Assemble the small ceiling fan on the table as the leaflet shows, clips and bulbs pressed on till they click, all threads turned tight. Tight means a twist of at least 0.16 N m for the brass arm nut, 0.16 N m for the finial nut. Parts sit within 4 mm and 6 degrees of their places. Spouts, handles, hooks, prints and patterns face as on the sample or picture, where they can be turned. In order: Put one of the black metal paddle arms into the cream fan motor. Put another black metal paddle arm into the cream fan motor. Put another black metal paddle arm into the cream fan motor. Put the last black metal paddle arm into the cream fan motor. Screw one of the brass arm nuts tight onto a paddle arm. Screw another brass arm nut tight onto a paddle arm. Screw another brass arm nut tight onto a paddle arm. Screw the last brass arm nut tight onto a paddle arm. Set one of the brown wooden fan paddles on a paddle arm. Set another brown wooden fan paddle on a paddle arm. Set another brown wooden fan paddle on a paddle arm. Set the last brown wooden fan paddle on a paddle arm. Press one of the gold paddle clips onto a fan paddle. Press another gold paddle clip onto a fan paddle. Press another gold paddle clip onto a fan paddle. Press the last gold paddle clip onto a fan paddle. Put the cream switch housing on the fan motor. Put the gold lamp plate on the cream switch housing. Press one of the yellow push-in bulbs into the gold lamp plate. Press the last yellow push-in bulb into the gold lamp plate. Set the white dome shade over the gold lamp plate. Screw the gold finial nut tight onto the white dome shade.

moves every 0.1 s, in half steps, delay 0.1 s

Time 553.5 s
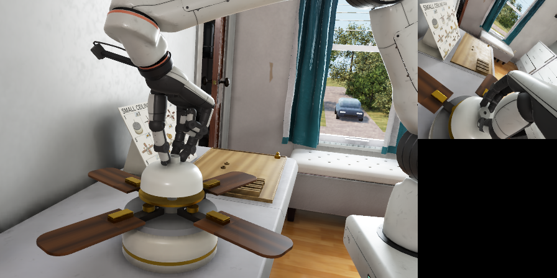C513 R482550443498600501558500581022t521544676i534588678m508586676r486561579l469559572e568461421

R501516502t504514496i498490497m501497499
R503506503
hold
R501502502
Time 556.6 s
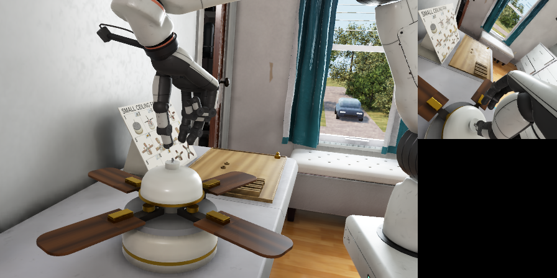C513 R485540450500600498557502582039t522537677i533596678m509596678r486557594l470556585e571460422

R554482616481484495500
R558488621481484497500
R559492623485486500500
R559496623486486501500
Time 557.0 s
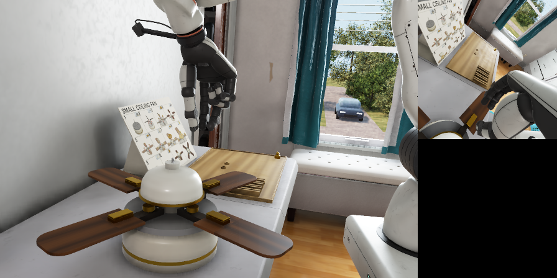C513 R497537474503599483546513588039t522537677i533596678m509596678r486557594l470556585e582455430

R558498621487484501500
R561500622488484503500
R558502621491484506500
R559506623492486507500
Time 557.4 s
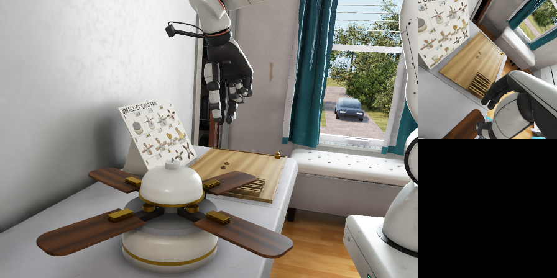C513 R510537500505596472536525590038t522537677i533596678m509596678r486557594l470556585e589454435

R561508622494486507500
R561510622497486508500
R557510617499486509500
R558510621500486511500
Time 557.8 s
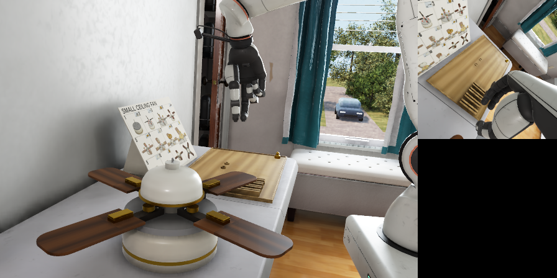C513 R523538526503594466524532592038t522537677i533596678m509596678r486557594l470556585e591454443

R560514618502486510500
R559516617504488509500
R558516615506488510500
R560518618510488509500
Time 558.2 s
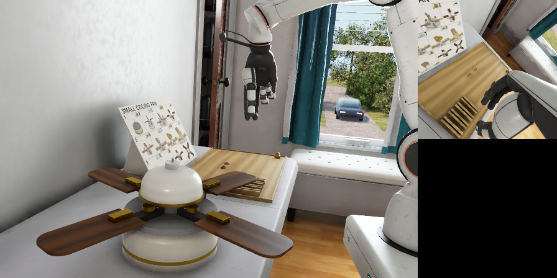C513 R536541551500594466511534593038t522537677i533596678m509596678r486557594l470556585e592457453

R559520617510490509500
R556524614512490508500
R557526613514490507500
R557530613516492507500
